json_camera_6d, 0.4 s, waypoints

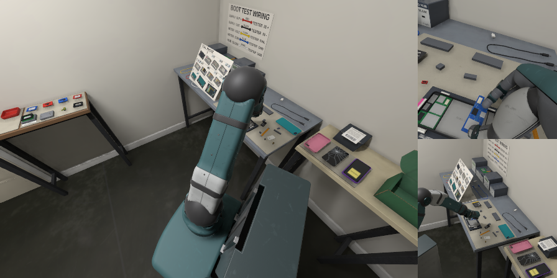R 246 -139 907, -28 28 92, 88 -30 36, 19, tips 15 22 124, 15 69 126, 7 44 69. Base. Head -59 50. Camera 1540, 0 -64 -77
{"arm": {"position": [0.246, -0.139, 0.907], "rotation": [-0.375, -0.913, 0.164, 0.885, -0.299, 0.357], "gripper": 0.019, "thumb": [0.015, 0.022, 0.124], "index": [0.015, 0.069, 0.126], "middle": [0.007, 0.044, 0.069]}, "base": [0.000, 0.000, 0.000], "head": [-1.035, 0.874]}

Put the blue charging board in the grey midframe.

{"arm": {"position": [0.246, -0.139, 0.908], "rotation": [-0.374, -0.913, 0.164, 0.885, -0.299, 0.357], "gripper": 0.004, "thumb": [0.015, 0.026, 0.124], "index": [0.015, 0.065, 0.125], "middle": [0.007, 0.044, 0.069]}, "base": [-0.068, -0.003, 0.082], "head": [-1.033, 0.875]}
